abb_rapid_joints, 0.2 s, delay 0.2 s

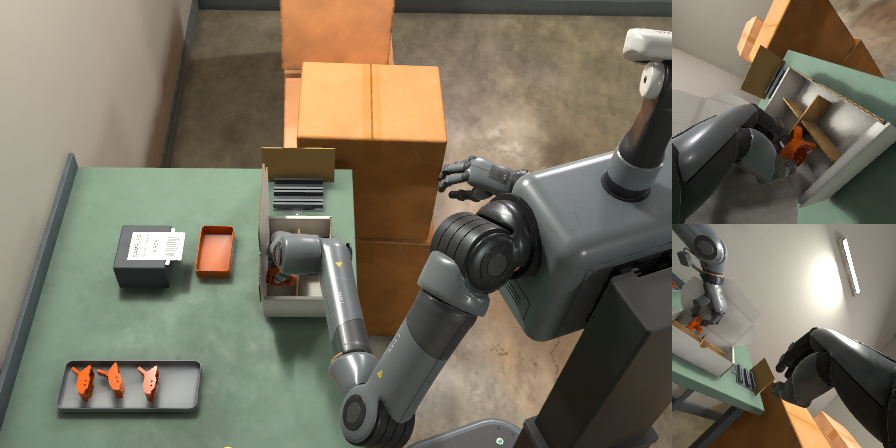R joints -7 36 -51 126 -19 -17 27, 420 35 205, 53 43 -73, 42 62 66, 14, tips 17 31 124, 25 62 124, 6 62 124, -13 40 67. L joints -29 39 1 123 26 -50 -15, 416 415 89, 11 32 -94, -92 40 3, 18, tips 17 -30 123, 25 -66 124, 6 -64 125, -14 -43 56. Torso joints 812. Base. Camera -468 655 1332, 60 -24 -77, -35 -94 3
T_ROB_R: MoveAbsJ [-7.4,35.9,-50.7,126.5,-18.9,-16.8,26.7], vmax, fine, tool0;
T_ROB_R: g_MoveTo 14.5;
T_ROB_R: Set_thumb [16.9,31.1,123.6];
T_ROB_R: Set_index [24.9,62.3,124.4];
T_ROB_R: Set_middle [5.6,62.0,124.1];
T_ROB_R: Set_ring [-13.1,40.3,66.6];
T_ROB_L: MoveAbsJ [-28.8,39.1,0.6,122.6,25.7,-50.3,-15.4], vmax, fine, tool0;
T_ROB_L: g_MoveTo 18.3;
T_ROB_L: Set_thumb [16.7,-30.2,123.4];
T_ROB_L: Set_index [25.3,-66.3,124.4];
T_ROB_L: Set_middle [5.6,-63.7,124.9];
T_ROB_L: Set_ring [-13.5,-42.7,56.4];
Set_torso [811.7];
Set_base [0.0,0.0,0.0];

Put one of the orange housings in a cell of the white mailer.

T_ROB_R: MoveAbsJ [-7.5,35.9,-50.7,126.5,-18.9,-16.8,26.7], vmax, fine, tool0;
T_ROB_R: g_MoveTo 14.4;
T_ROB_R: Set_thumb [17.0,31.2,123.6];
T_ROB_R: Set_index [25.3,61.7,124.4];
T_ROB_R: Set_middle [5.6,61.7,124.0];
T_ROB_R: Set_ring [-13.3,40.0,66.0];
T_ROB_L: MoveAbsJ [-27.9,36.7,-2.1,117.2,23.5,-45.3,-16.6], vmax, fine, tool0;
T_ROB_L: g_MoveTo 3.9;
T_ROB_L: Set_thumb [17.4,-40.8,120.8];
T_ROB_L: Set_index [25.3,-62.1,123.5];
T_ROB_L: Set_middle [5.6,-57.0,122.2];
T_ROB_L: Set_ring [-13.4,-42.4,56.8];
